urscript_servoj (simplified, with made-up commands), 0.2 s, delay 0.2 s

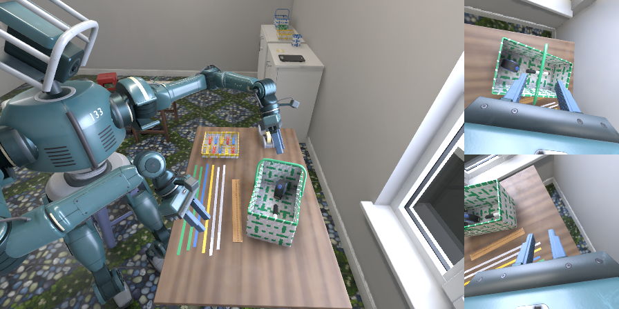R joints 87 3 -82 91 -123 79 57, 494 133 233, 50 29 -82, 52 -85 2, 29. L joints 83 94 -72 100 -85 67 41, 457 505 263, 54 -10 -84, 46 -80 39, 58. Torso joints 344. Camera 821 -81 770, -56 54 -63, 69 72 1
right: servoj([1.5149, 0.0453, -1.4346, 1.5895, -2.1428, 1.3805, 0.9980])
right: rq_move(189)
left: servoj([1.4405, 1.6361, -1.2642, 1.7438, -1.4852, 1.1653, 0.7146])
left: rq_move(121)
set_torso([0.344])

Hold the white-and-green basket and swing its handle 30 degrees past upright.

right: servoj([1.5176, 0.0449, -1.4320, 1.5887, -2.1400, 1.3829, 0.9968])
left: servoj([1.5254, 1.8247, -1.2622, 2.0330, -1.4568, 1.2256, 0.8349])
left: rq_move(94)
set_torso([0.342])
